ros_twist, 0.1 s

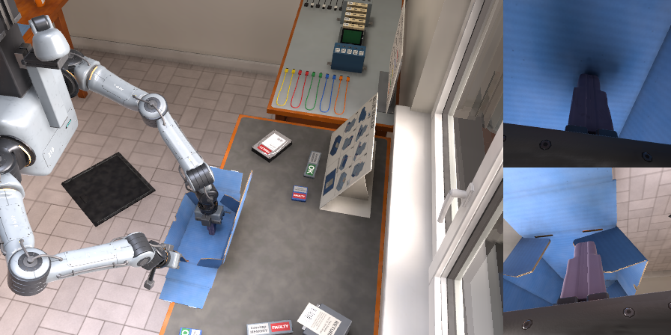R 505 -219 838, 13 47 -87, -99 10 -10, 0. L 584 -28 765, 6 -5 -100, 100 -7 7, 0. Base. Camera 910 -1064 2310, -11 66 -74, 99 17 0

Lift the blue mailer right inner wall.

right_twist: {linear: {x: -0.042, y: -0.113, z: 0.103}, angular: {x: -0.33, y: -0.29, z: 0.33}}
right_gripper: {position: 0.040}
left_twist: {linear: {x: 0.000, y: 0.000, z: 0.000}, angular: {x: 0.00, y: 0.00, z: 0.00}}
left_gripper: {position: 0.000}
cmd_vel: {linear: {x: 0.000, y: 0.000}, angular: {z: 0.00}}
